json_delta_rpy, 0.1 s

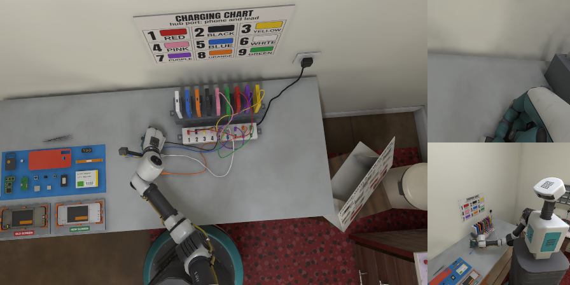R 572 -341 824, 40 20 -90, 45 -89 0, 0, tips 18 38 105, 19 52 107, 7 44 73, -10 41 65, -22 39 59. Base. Camera 206 -383 2091, 13 -11 -99, -69 -72 -1

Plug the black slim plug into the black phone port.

{"arm": {"position": {"x": 0.5, "y": -0.4, "z": -1.0}, "thumb": {"thumb_x": -0.5, "thumb_y": 1.4, "thumb_z": -0.2}, "middle": {"middle_x": 0.0, "middle_y": 0.0, "middle_z": -1.6}, "ring": {"ring_x": 0.0, "ring_y": 0.0, "ring_z": -1.3}}}
